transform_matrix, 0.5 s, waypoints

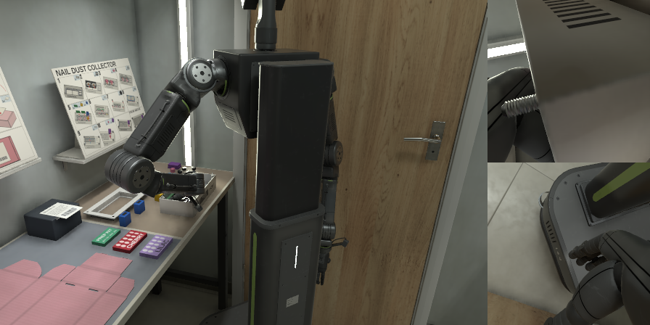R -1 -291 474, 29 -49 -82, -41 71 -57, 81, tips 13 -10 103, 18 89 104, 3 90 105, -11 90 102, -24 88 86. L 285 238 794, 54 59 -60, -74 67 -1, 38, tips 12 -4 105, 12 -73 105, 5 -37 53, -9 -36 47, -18 -35 43. Base. Camera -882 588 1400, 81 -46 -36, -48 -88 2
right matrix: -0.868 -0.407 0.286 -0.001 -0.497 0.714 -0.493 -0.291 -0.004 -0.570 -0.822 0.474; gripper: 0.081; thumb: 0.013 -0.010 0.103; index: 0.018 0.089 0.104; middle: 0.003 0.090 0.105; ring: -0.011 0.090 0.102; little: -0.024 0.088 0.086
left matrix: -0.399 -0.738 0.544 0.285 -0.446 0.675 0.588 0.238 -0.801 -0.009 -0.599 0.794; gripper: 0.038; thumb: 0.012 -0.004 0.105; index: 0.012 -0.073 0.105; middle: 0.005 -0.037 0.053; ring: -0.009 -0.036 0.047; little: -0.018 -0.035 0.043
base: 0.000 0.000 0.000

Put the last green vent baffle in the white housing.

right matrix: -0.868 -0.407 0.285 0.000 -0.497 0.714 -0.493 -0.291 -0.003 -0.569 -0.822 0.474
left matrix: -0.399 -0.738 0.545 0.277 -0.446 0.675 0.588 0.227 -0.801 -0.009 -0.599 0.839; gripper: 0.045; thumb: 0.012 0.000 0.105; index: 0.012 -0.077 0.105; ring: -0.009 -0.035 0.047
